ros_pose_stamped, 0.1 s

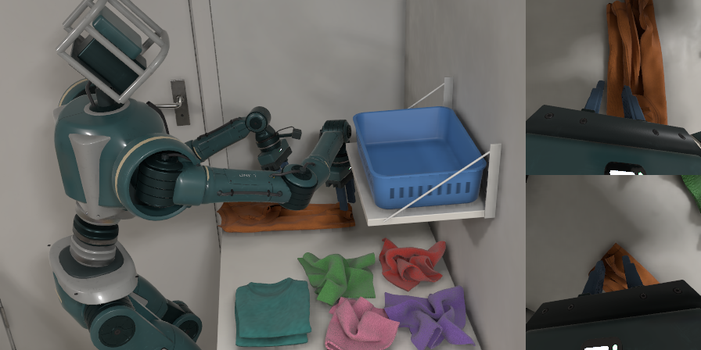R 595 -109 827, 7 -10 -99, -89 -45 -2, 32. L 513 62 831, 21 -32 -92, -80 -60 3, 32. Base. Camera -361 -1506 1845, 40 78 -48, 87 -49 -8
right_pose: {position: {x: 0.5949, y: -0.1091, z: 0.8274}, orientation: {x: 0.849, y: -0.525, z: 0.056, w: 0.021}}
right_gripper: {position: 0.0323}
left_pose: {position: {x: 0.5134, y: 0.0618, z: 0.8307}, orientation: {x: 0.878, y: -0.436, z: 0.170, w: 0.099}}
left_gripper: {position: 0.0324}
base: {forward: 0.0000, left: 0.0000, turn_left: 0.000}

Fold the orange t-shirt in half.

right_pose: {position: {x: 0.5889, y: -0.1099, z: 0.8264}, orientation: {x: 0.811, y: -0.584, z: 0.033, w: 0.009}}
left_pose: {position: {x: 0.5248, y: 0.0575, z: 0.8303}, orientation: {x: 0.861, y: -0.466, z: 0.174, w: 0.104}}
base: {forward: 0.0000, left: 0.0001, turn_left: 0.000}
